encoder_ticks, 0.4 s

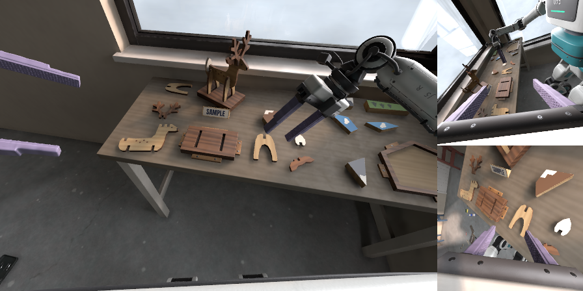R joints 59 49 -51 88 -82 87 26, 498 -195 105, -3 55 -84, 10 -83 -55, 83. L joints 20 64 11 108 125 -90 115, 395 255 290, 15 -86 -49, -96 -2 -27, 128. Torso joints 289. Base. Head -2 52. Camera 145 -3 501, 62 -2 -79, -4 -100 0
2715,2602,1472,3045,1117,3042,2344,83,2273,2774,2168,3282,3467,1026,3357,128,289,0,0,2048,2022,2637

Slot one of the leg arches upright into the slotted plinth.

2863,2403,1307,2891,936,3194,2568,83,2273,2774,2169,3283,3467,1027,3357,128,289,0,0,2048,2022,2637
